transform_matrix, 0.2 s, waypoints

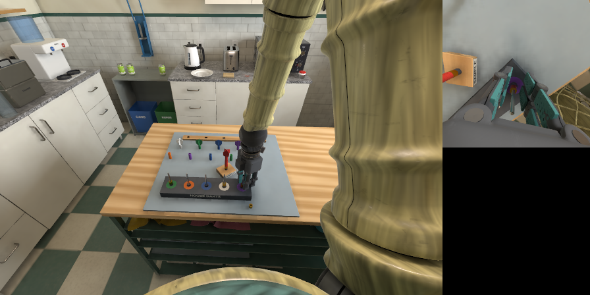R 506 -297 67, -1 0 -100, -100 -9 1, 26. Base. Head -23 41. Camera 128 -33 635, 70 -29 -66, -38 -92 0
matrix: 0.093 -0.996 -0.010 0.506 -0.996 -0.093 0.003 -0.297 -0.004 0.010 -1.000 0.067; gripper: 0.026
base: 0.000 0.000 0.000
head: -0.393 0.716

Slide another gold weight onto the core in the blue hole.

matrix: 0.093 -0.996 -0.009 0.505 -0.996 -0.093 0.003 -0.298 -0.004 0.008 -1.000 0.079
